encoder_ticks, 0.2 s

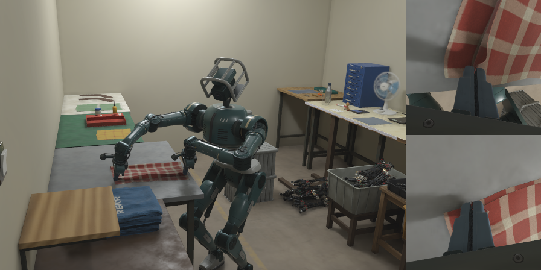R joints 94 9 -118 37 -86 92 -125, 621 -246 825, -7 -42 -90, -47 -79 40, 2. L joints 80 26 -85 115 93 -73 56, 325 -30 837, -18 -37 -91, -48 -78 41, 2. Torso joints 283. Base. Camera 1716 1321 1639, -72 -63 -29, -67 74 2
3120,2153,703,2472,1067,3091,625,2,2959,2339,1075,3353,3109,1222,2685,2,283,0,0,2048

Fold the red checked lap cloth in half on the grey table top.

3119,2151,703,2469,1067,3091,624,0,2947,2346,1069,3349,3099,1228,2672,0,283,0,0,2048
